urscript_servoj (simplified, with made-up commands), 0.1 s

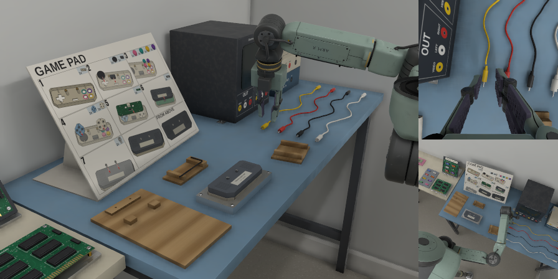R joints 83 96 -80 99 -100 98 94, 681 -346 55, 10 -28 -96, -98 -19 -5, 27. Torso joints 571. Base. Camera 152 703 487, 52 -75 -41, -82 -57 0
servoj([1.4419, 1.6698, -1.3996, 1.7254, -1.7465, 1.7027, 1.6458])
rq_move(197)
set_torso([0.571])
set_base([0.000, 0.000, 0.0000])

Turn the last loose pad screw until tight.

servoj([1.6142, 1.6830, -1.3291, 2.0147, -1.8316, 1.6094, 1.5937])
rq_move(129)
set_base([0.000, 0.000, 0.0003])
